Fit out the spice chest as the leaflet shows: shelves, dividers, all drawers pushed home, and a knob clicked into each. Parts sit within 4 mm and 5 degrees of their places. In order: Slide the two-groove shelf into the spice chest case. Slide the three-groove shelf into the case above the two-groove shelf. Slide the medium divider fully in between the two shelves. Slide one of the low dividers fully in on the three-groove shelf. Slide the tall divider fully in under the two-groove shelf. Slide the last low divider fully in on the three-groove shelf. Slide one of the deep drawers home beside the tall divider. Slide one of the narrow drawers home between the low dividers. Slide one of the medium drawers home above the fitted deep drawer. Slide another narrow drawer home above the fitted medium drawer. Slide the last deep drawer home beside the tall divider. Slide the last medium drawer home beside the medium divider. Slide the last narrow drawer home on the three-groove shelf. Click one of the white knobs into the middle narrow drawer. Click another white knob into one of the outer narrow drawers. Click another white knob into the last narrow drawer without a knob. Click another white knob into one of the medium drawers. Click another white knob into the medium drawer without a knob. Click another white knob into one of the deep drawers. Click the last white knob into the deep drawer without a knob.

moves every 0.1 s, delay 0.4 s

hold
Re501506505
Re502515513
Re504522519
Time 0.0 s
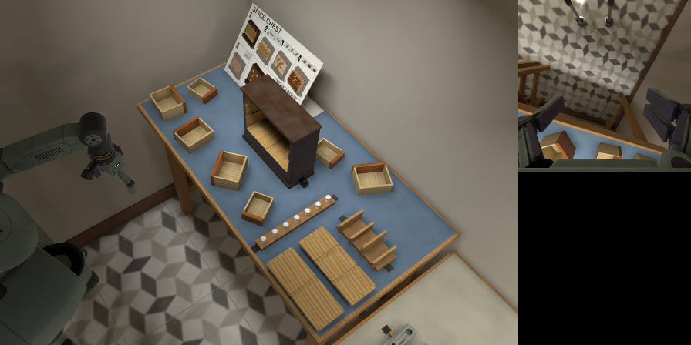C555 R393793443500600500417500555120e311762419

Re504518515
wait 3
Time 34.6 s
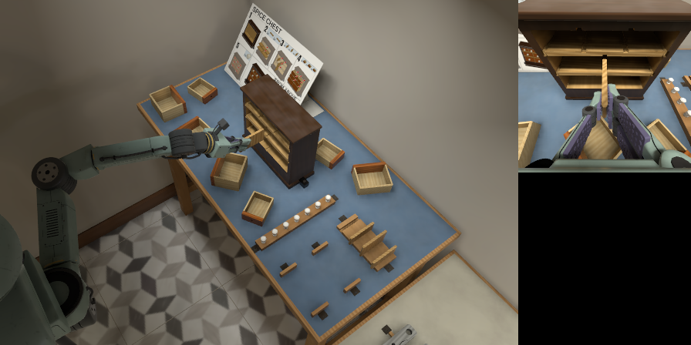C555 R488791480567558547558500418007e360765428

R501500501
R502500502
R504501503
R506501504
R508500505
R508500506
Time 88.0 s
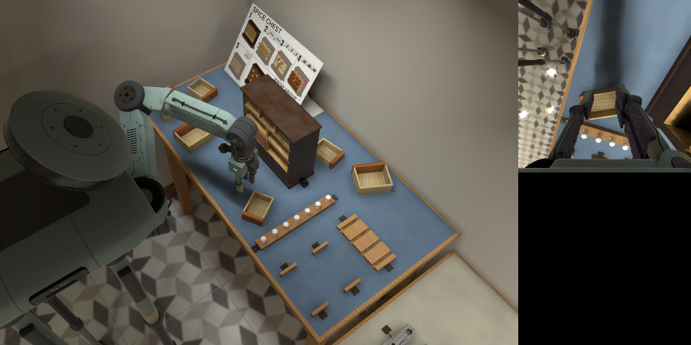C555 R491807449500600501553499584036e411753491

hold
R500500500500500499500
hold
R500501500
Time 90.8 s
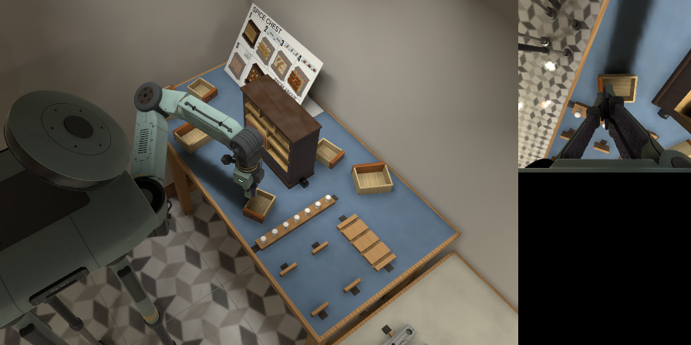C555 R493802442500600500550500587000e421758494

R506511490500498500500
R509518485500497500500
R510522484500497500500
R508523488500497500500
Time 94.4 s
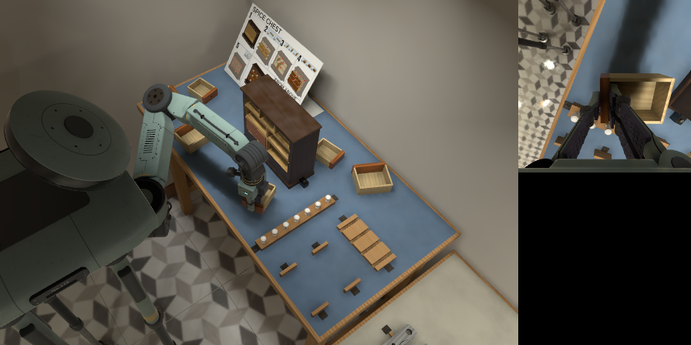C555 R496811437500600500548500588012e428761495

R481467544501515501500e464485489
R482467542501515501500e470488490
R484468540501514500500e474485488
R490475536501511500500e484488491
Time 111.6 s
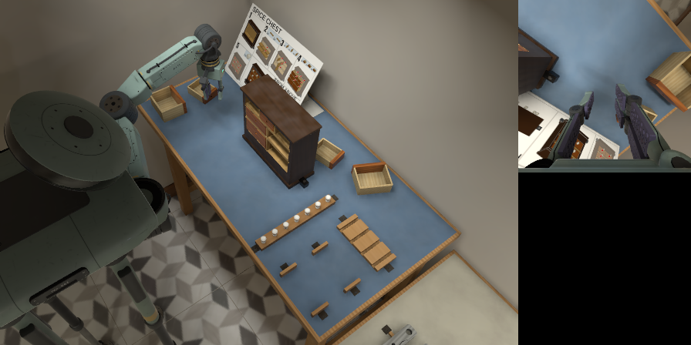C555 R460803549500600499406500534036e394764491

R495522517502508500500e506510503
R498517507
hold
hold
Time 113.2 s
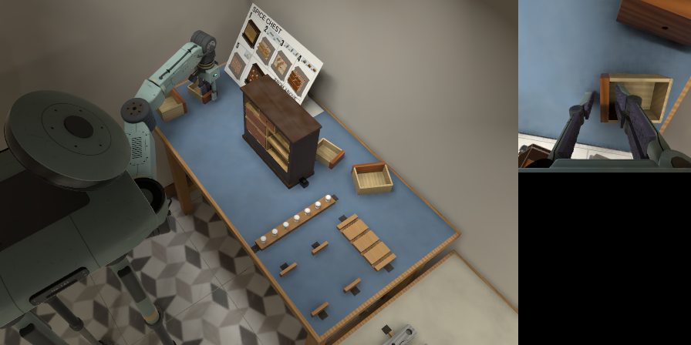C555 R453828572500600500425500566034e405778496

hold
R500500500
R500497500
R500485500
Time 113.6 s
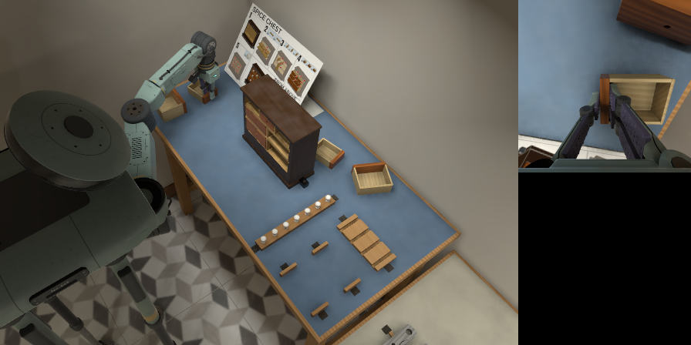C555 R453828572500600500425500566013e405779496

R500470500e505481499
R500458498500501501500
R499455494500503501500
R496464480500511500500
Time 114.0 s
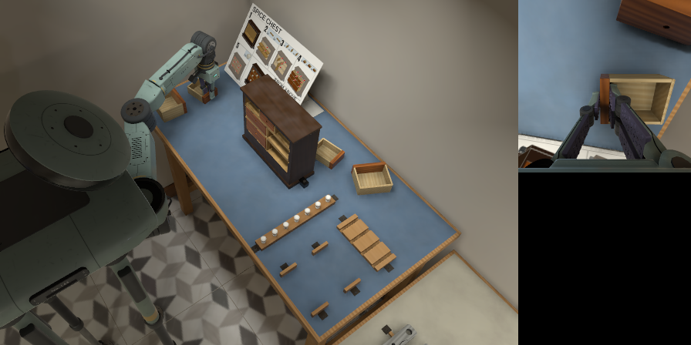C555 R453827572500600500425500566012e405779496

R493475466500520500500
R490481453500527500500e452489483
R489483444499531500500e451481478
R488484440498533500500e455484476
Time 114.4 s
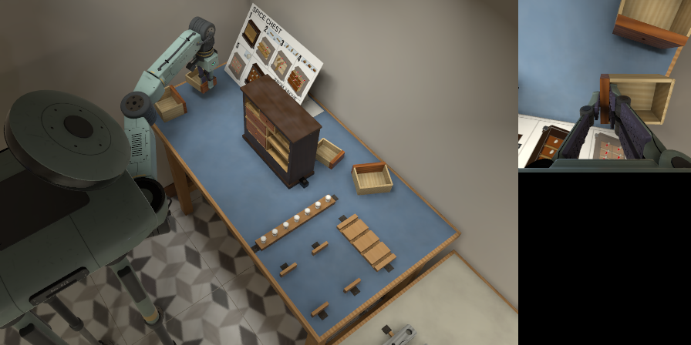C555 R453810570500600500428499569012e407770496

R489484440498534500500e460483474
R489483439498535500500e463482472
R492482441498534500500e470488476
R503481442498535500500e481494484
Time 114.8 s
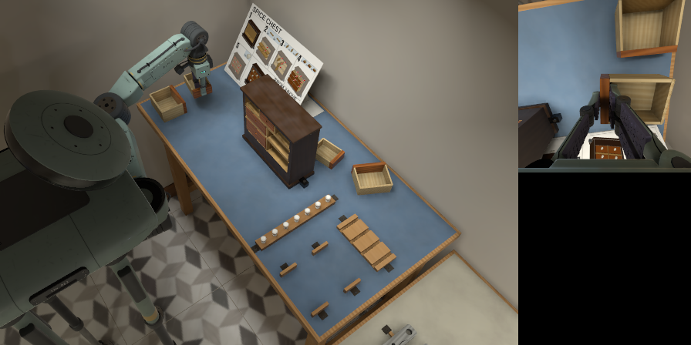C555 R449803553499600502455498589012e389764489

R515479444499537500500e493495493
R528477450499536501500e508493503
R536477455499535500500e519494511
R537479460499532500500e524493513
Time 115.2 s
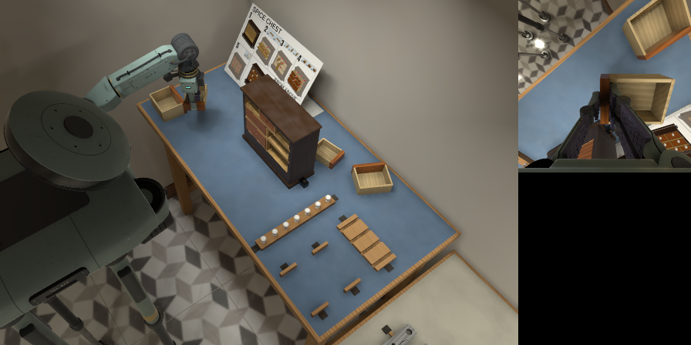C555 R445795525500600501510499600012e373758478

R535481464499529500500e526492513
R532483472499524500500e526492512
R528488482499518500500e525494511
R526493496499511499500e524496510
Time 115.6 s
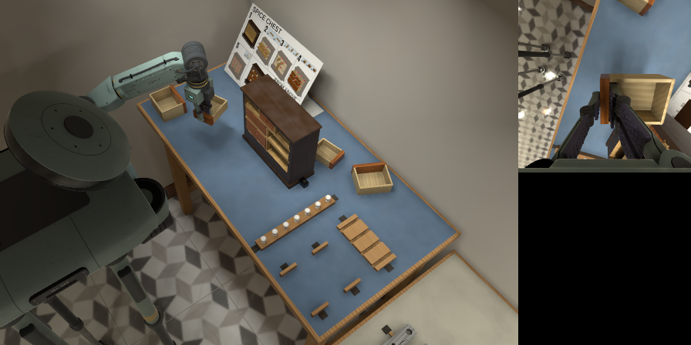C555 R457785504500600501557499582012e375755478

R523497506
R514499507500501499500
R505500503
hold
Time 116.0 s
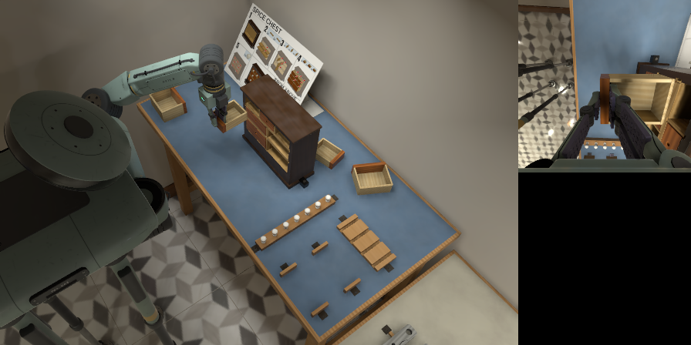C555 R470779494499600500580500559012e385752483

hold
hold
hold
hold
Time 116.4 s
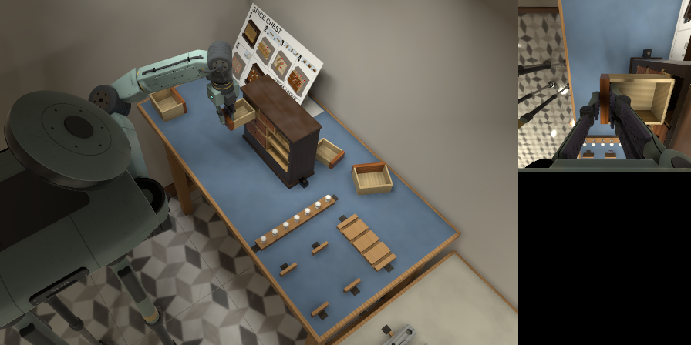C555 R475779496500600500582500558012e391751485

R501500501
R502500502500500501500
R504500504
R506499505
R508499505
R508500505
R506500504
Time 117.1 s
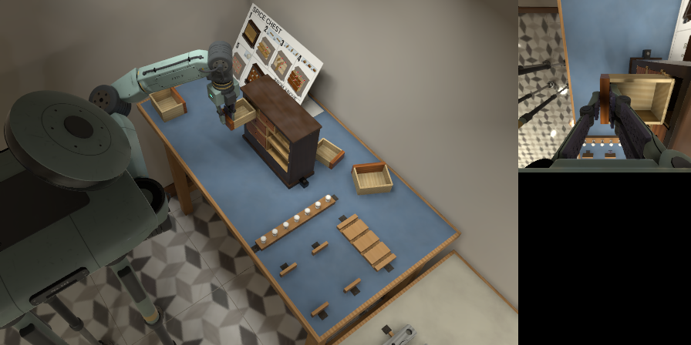C555 R475779496500600500582500558012e392751485

R503500503
hold
hold
hold
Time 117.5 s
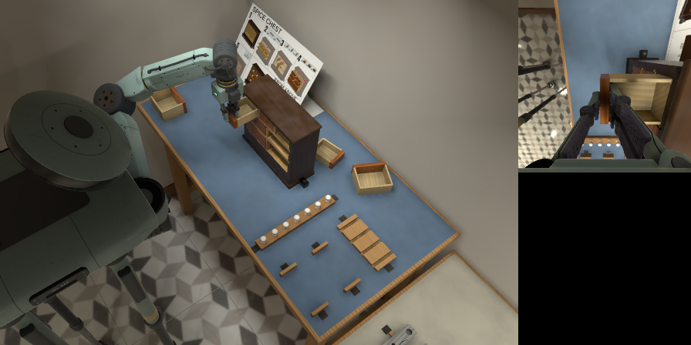C555 R478778498499600500582501558012e395751486

R509500506
R517500512
R521500514e520496504
R519500513500500500510
R511500508
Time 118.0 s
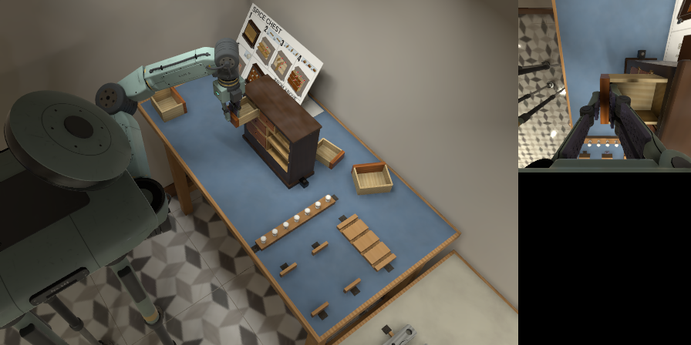C555 R479779499500600500582500558012e396751487

hold
hold
R500497500
R500484500
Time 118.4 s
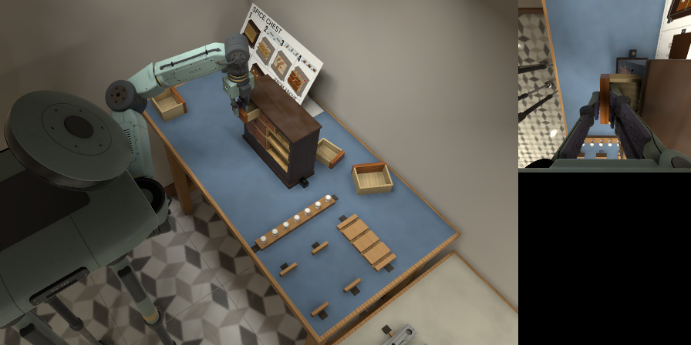C555 R487778504499600499582501558014e404750489

R498471498501500499500
R492477494505500493500e483491492
R486492490509500488500e460502490
R480504486511500485500e449515490
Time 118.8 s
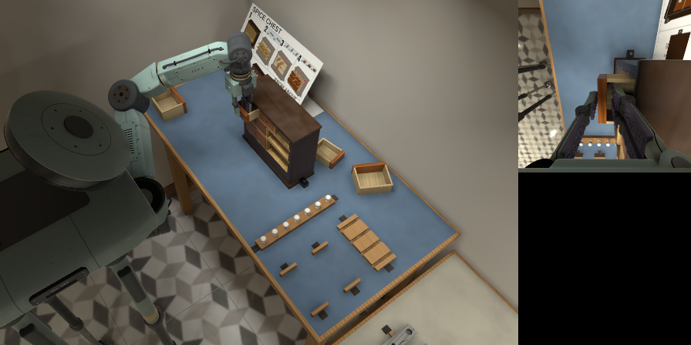C555 R488778505499600500582501558023e405750489

R479510485511500485500e447523489
R486519490510500485500e452530490
R495524497509500485500
R509519506506500490500
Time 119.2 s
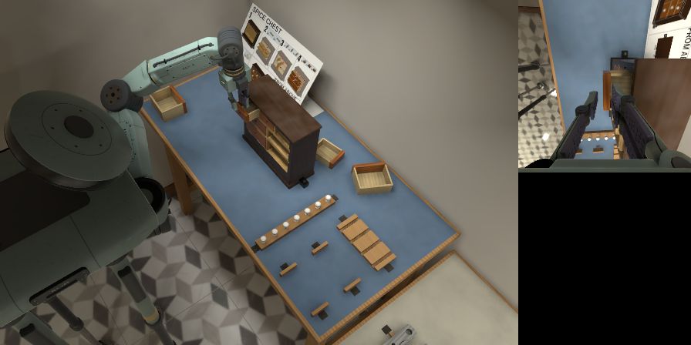C555 R484770503508599507581489557023e398747486

R519509513503500496500
R524503516e518497510
R523501516e519495509
R517500512e515495506
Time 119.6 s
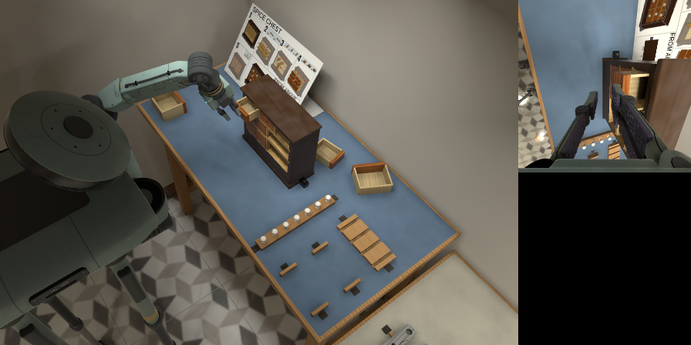C555 R479777499530593522575462554023e379760482

R512500508
R507499505
R505500504500500499500
hold
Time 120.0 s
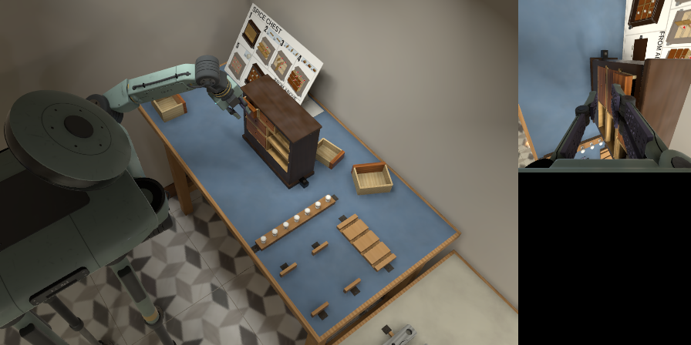C555 R487780505534591524574459553023e384760486

hold
R495498497497500504500
R487496491494500509500
R476494483490500514500e505481495
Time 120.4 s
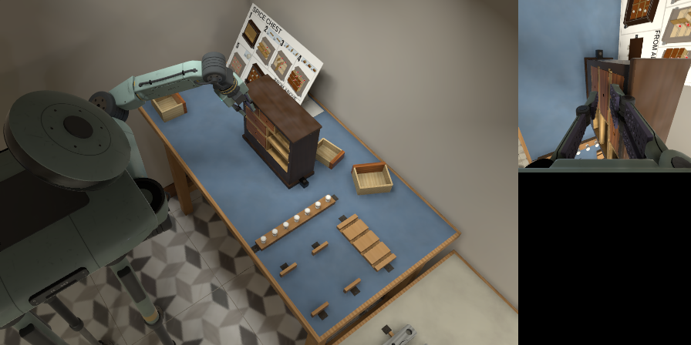C555 R491779507534591524574459553020e388760487

R467492479487500518513
R459495486486500519500
R455501499488500517500e496491494
R456510521492501511500e483491488
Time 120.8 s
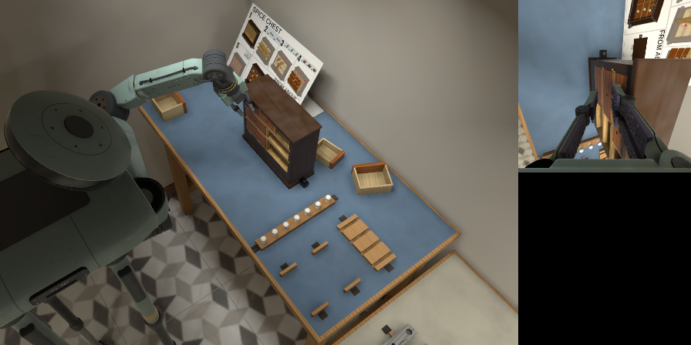C555 R488779506528594521576465554023e389758487

R460516539e479501490
R462519548e481513496
R463521550500501500500e484510495
R464521549e487503493
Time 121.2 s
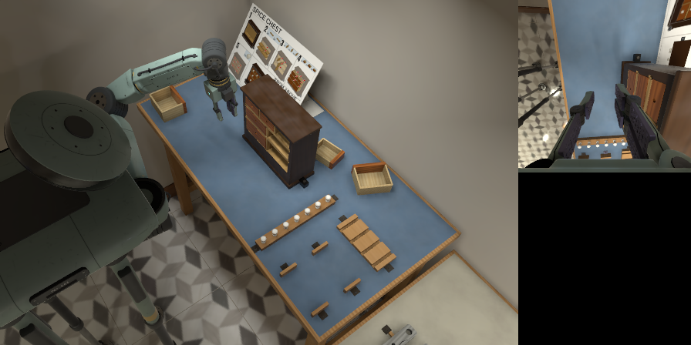C555 R472777501504600503582495558036e388752484

R464520549e491506497
R463521551501501500500e494512502
R463521551e498514505
R463521551501501500500e502513506
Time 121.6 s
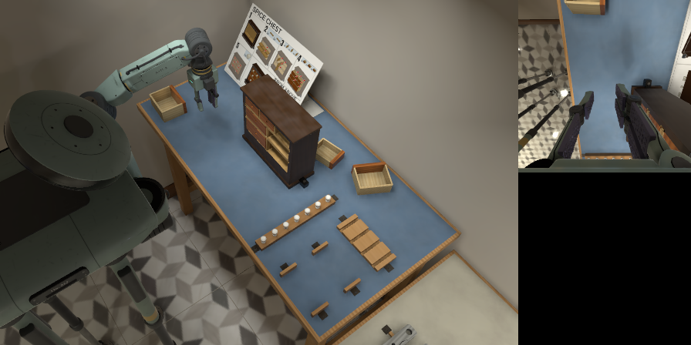C555 R458784517500600499582500557036e380754481

R463521550e506513508
R465521549502501501500e510514511
R469522545e512512511
R478524531501501500500e508512508
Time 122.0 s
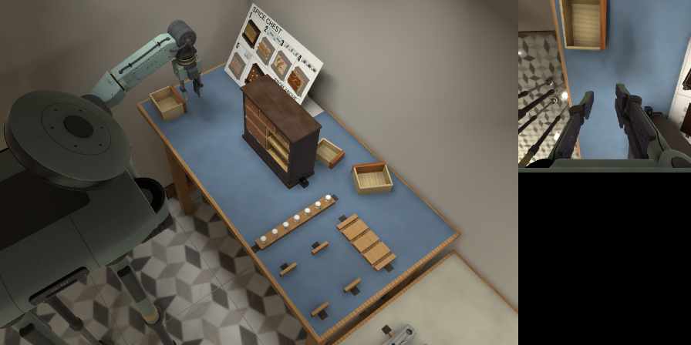C555 R441793540501600499583500556036e378759481

R488525517e501512503
R496517507
hold
hold
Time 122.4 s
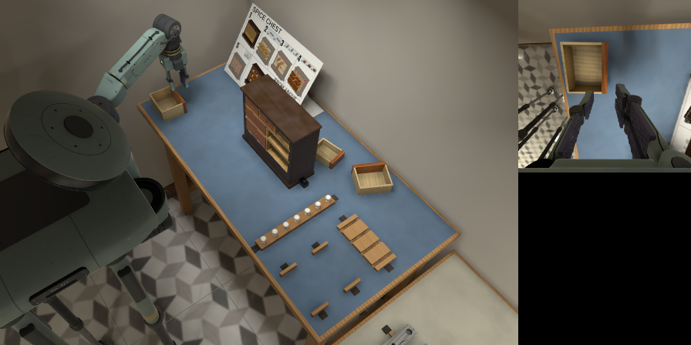C555 R427801558500600499584500555036e382764485

hold
R500508500
R500517500
R500523500
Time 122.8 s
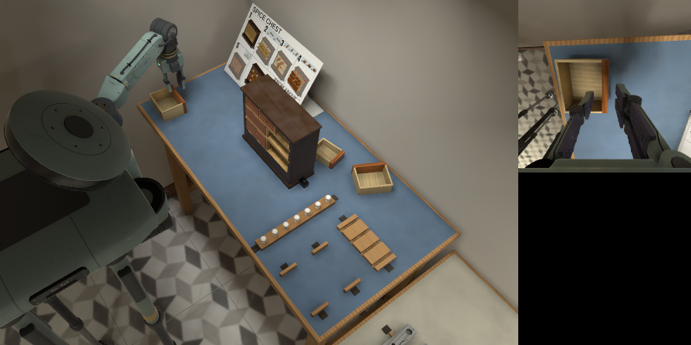C555 R423809565501600499584500554036e382767487

R501523500
R500522500
R500519500501500501464
R500512500
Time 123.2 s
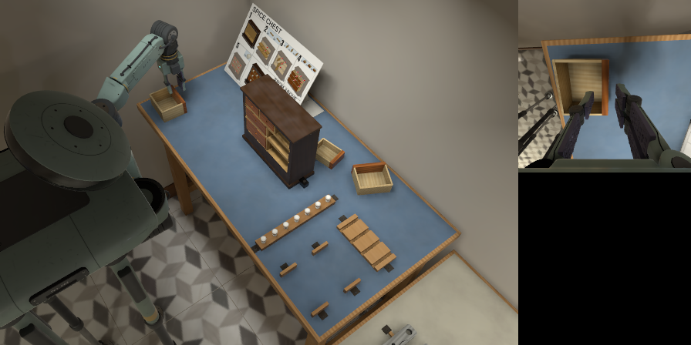C555 R423813565500600500584500554036e381769487

R500504500500500500500
hold
hold
hold
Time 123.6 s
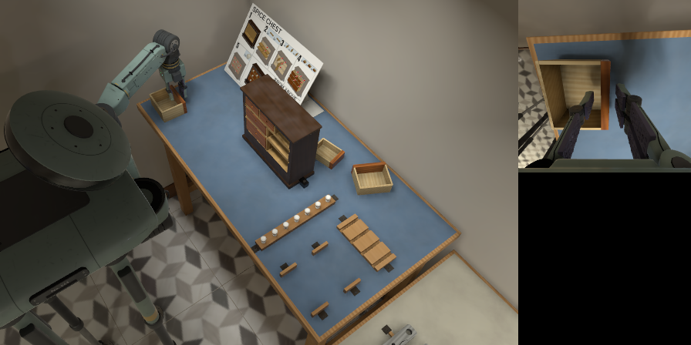C555 R423822565500600500584500554035e380774487

hold
hold
R500497500
R500484500e502489499
